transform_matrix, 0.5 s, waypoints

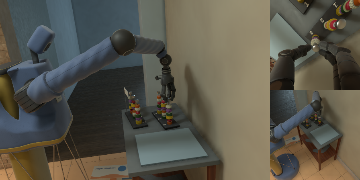R 846 12 201, 0 -1 -100, 67 74 -1, 25, tips 0 -24 176, 15 23 178, -15 24 178. Base. Camera 556 -1371 736, 5 95 -31, 99 -8 -9
matrix: -0.741 0.671 0.005 0.846 0.671 0.741 -0.012 0.012 -0.012 -0.006 -1.000 0.201; gripper: 0.025; thumb: 0.000 -0.024 0.176; index: 0.015 0.023 0.178; middle: -0.015 0.024 0.178
base: 0.000 0.000 0.000

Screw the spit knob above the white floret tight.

matrix: -0.967 -0.253 0.004 0.849 -0.253 0.967 -0.007 0.011 -0.002 -0.008 -1.000 0.202; gripper: 0.028; thumb: 0.000 -0.026 0.177; index: 0.015 0.024 0.178
